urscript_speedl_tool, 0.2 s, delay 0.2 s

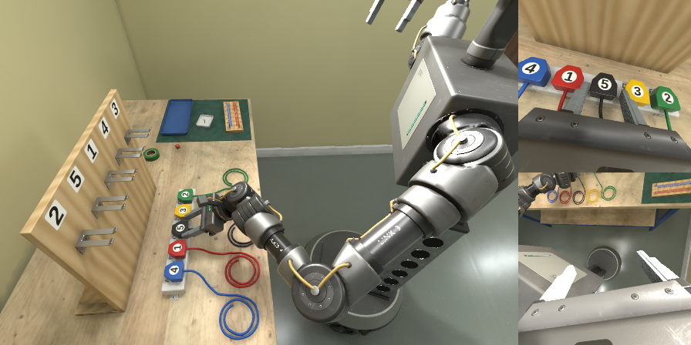R 373 223 825, -35 90 -26, -38 12 92, 110. L -192 675 413, -82 57 -7, -9 0 100, 55. Camera 739, 2 72 69, 100 -3 0

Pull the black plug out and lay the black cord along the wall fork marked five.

speedl(in_tool([0.000, 0.000, 0.000, 0.00, 0.00, 0.00]), a=5) # right
rq_move(0) # right
speedl(in_tool([0.002, 0.003, 0.020, 0.00, 0.00, 0.00]), a=5) # left
rq_move(127) # left
